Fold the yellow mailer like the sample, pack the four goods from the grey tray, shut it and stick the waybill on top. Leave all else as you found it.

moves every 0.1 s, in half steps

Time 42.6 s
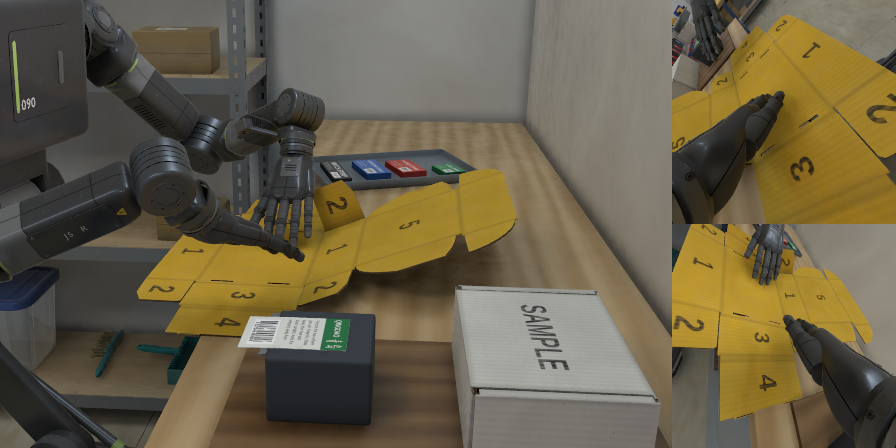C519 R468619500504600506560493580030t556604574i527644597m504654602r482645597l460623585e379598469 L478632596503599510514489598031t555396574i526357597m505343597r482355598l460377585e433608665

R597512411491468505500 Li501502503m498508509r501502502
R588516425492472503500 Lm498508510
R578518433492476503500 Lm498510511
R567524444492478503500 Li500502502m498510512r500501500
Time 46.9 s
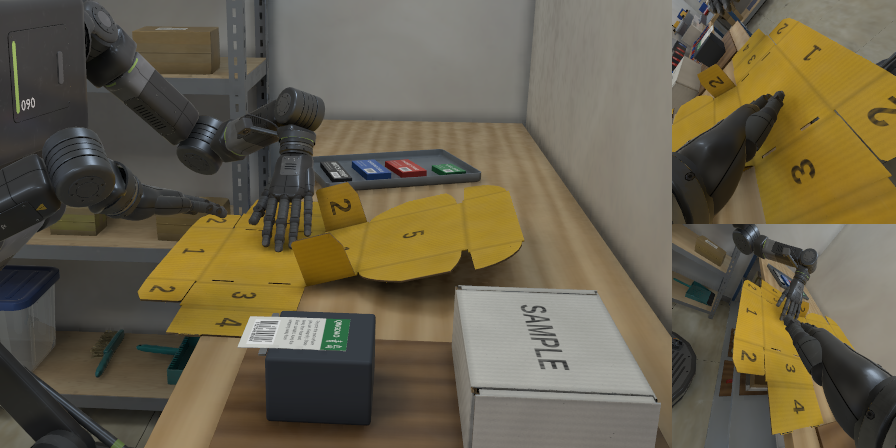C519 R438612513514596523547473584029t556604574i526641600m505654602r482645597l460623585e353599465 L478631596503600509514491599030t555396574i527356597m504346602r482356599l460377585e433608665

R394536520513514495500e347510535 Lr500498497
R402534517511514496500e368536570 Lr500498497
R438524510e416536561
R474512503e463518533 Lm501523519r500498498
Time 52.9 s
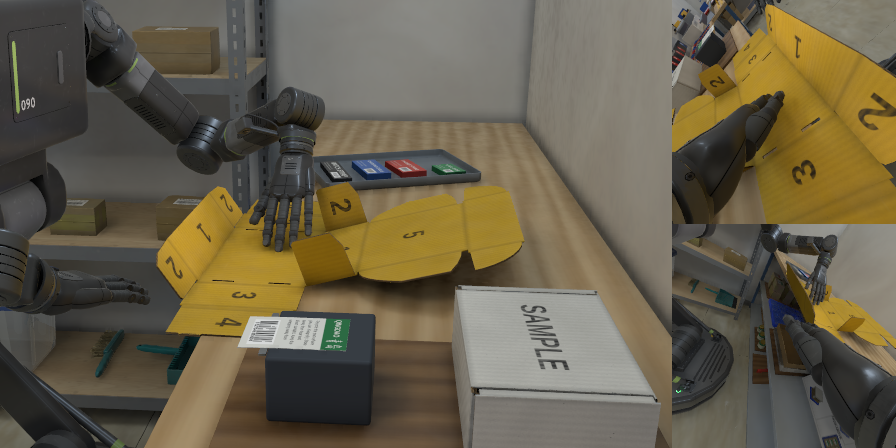C519 R416632491499596526546477586028t556604574i526641600m505653601r482645597l460623585e333590462 L478631595503600509514491599029t555396574i527356597m505347603r482355597l460377585e433608665

hold
Lm502522518
Lm502522518
hold
R508500523501498504500
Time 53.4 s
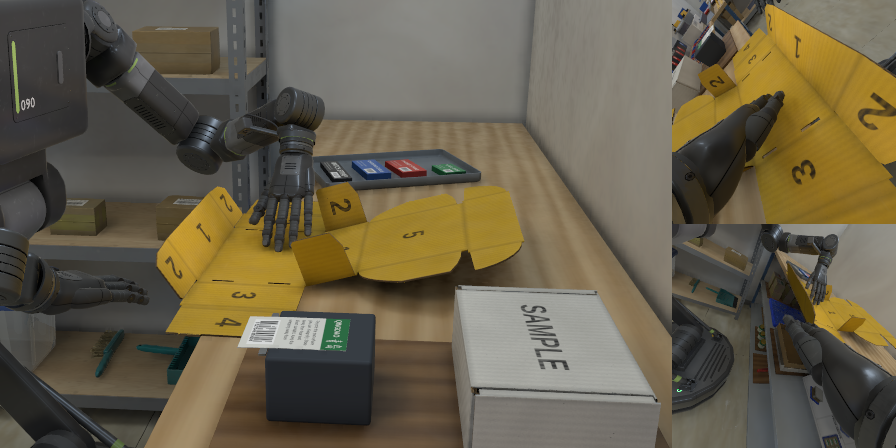C519 R416632491499597526546477586028t556604574i526641600m505653601r482645597l460623585e332590462 L478631595503600509514491599029t555396574i527356597m505347602r482355597l460377585e433608665

R515502563503492509500
R536492581504486518500
R560474565503484525500e611540506 Lm501521517
R584454531501482527500
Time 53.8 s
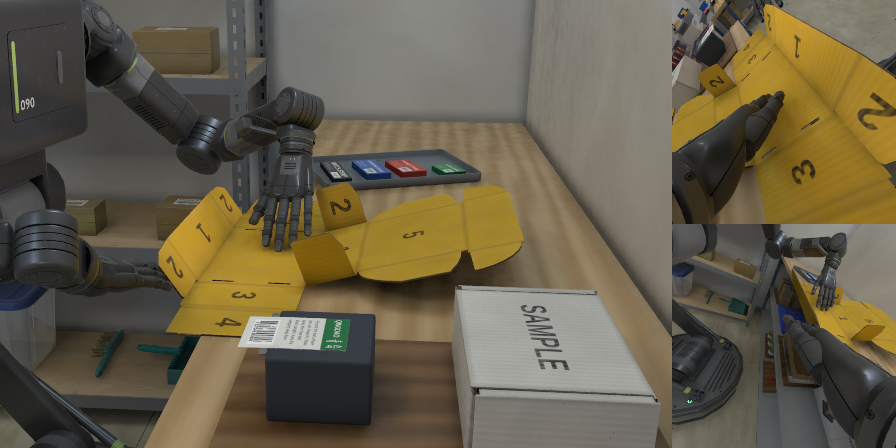C519 R422630503485595527541481589028t556604574i526641600m505653601r483644598l460623585e344595463 L478631595503600509514491599029t555396574i527356597m505347602r482355597l460377585e433608665

R595444510502482529500
R597442509503480531500
R593446528500476530500r499501499 Lm501522518
R574460552500476528500m500500501e638478528 Lm501522519
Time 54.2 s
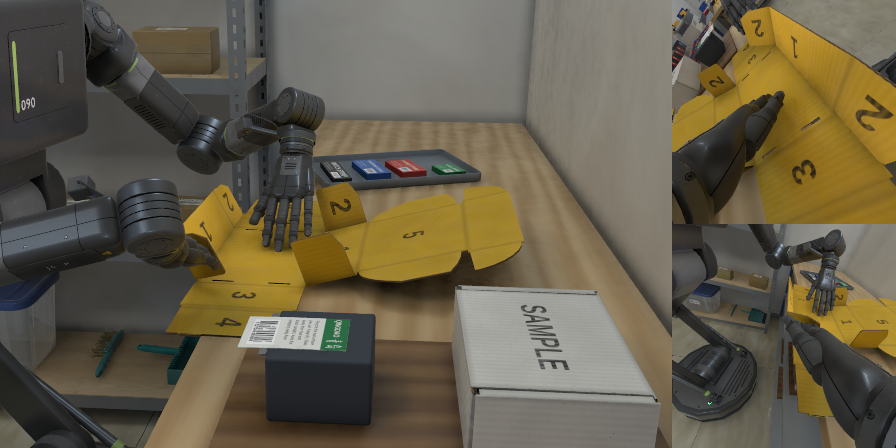C519 R438620507463590524531487594027t556604574i526641600m505651604r483644598l460623585e374597467 L478631595503600509514491599029t555396574i527356597m505347602r482355597l460377585e433608665

R544476573496480523500m499501500e597474522
R510496579496488518500m499502498e550490516
R484512574498494513500e514512516
R470524562502498510500e492524514
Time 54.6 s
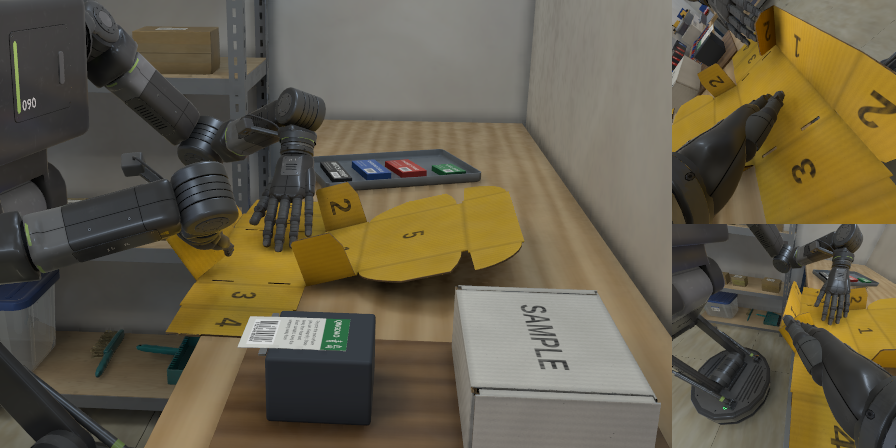C519 R439619520450585519524492597028t556604574i526641600m504653603r482645597l460623585e387595471 L478631596503600509514491599030t555396574i527356597m505346601r482355597l460377585e433608665

R464530554502500510500m499502498
R470526541
Rm500500499 Lm500523519
R507488502501500496500m501500499
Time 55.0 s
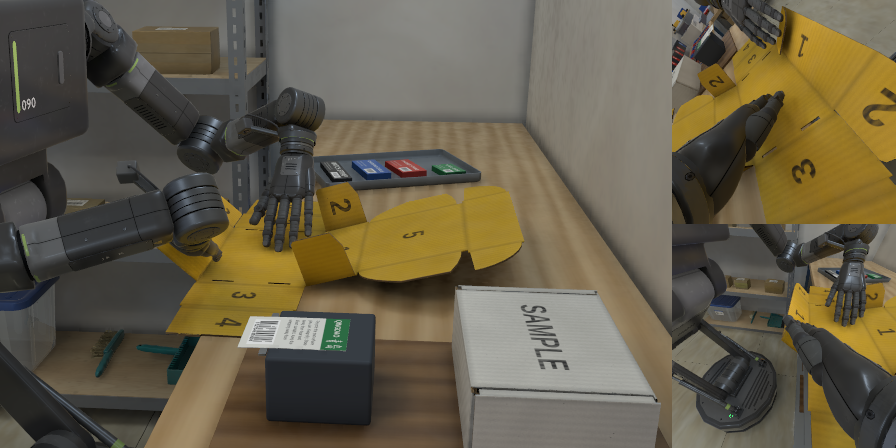C519 R434623527448583520525492597029t556604574i526641600m504654601r482645597l460623585e384599472 L478631596503600509514491599030t555396574i527356597m505346601r482355597l460377585e433608665

R533456486499500485500i501503496m501499500 L498522507m500523520
R548430474495504470500i501503495m501500501
R550416462491508452500
R529434440492516443500i500503496m500499501
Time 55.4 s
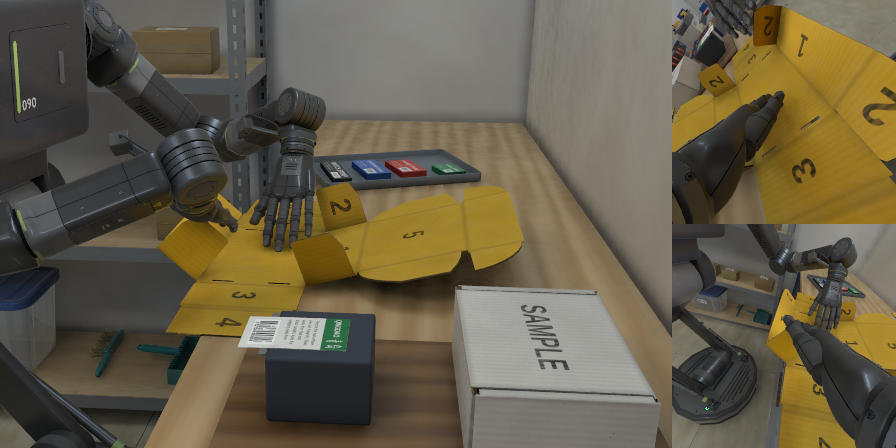C519 R443611522468593518526490596029t556604574i527642600m505654602r482645597l460623585e386594470 L478631596503600509515491599030t555396574i527356597m505346601r482355597l460377585e433608665

R499466415500524441500m500500499
R469508392507530444500m500500499e342500452
R447536379514532450500m500500499e308480453 Lm499524520
R450542397513526461500m500500501e332456461
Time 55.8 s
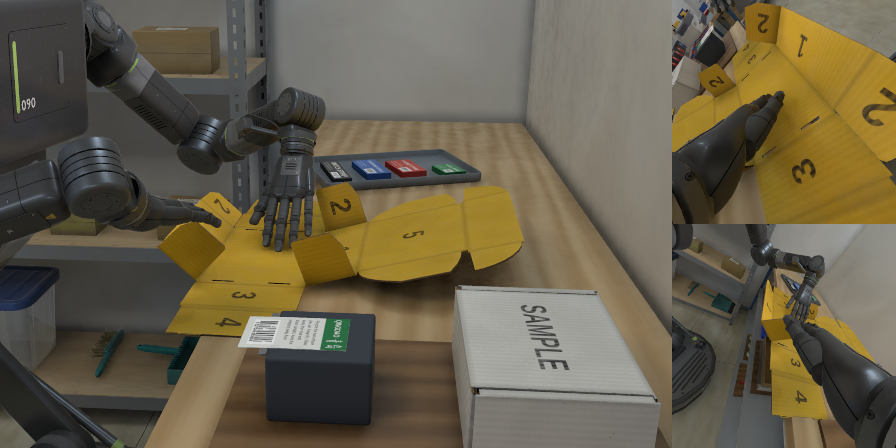C519 R439613502506596526538474589029t556604574i527641600m505653601r482645597l460623585e361592460 L478631596503600509515491599030t555396574i527356597m504347602r482355597l460377585e433608665

R471526438e403454474
R493510481504504492500
Rm500500499
Rm500499500
